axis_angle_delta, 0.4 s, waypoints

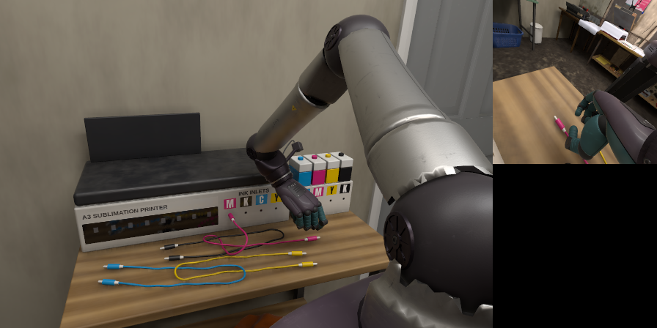R 508 -220 852, 6 -23 -97, -97 -24 0, 10, tips 17 29 106, 17 65 108, 6 43 74, -10 41 66, -22 39 59. Base. Camera -62 277 1296, 82 -45 -35, -48 -88 2

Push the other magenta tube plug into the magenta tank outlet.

position: -0.4 -0.6 -1.6; rotation: 0.03 0.12 -0.99 0.5; gripper: 1.0; thumb: 0.0 0.0 0.0; index: 0.0 -0.1 0.0; middle: 0.0 0.0 0.0; ring: 0.0 0.0 -0.1; little: 0.0 0.0 0.0
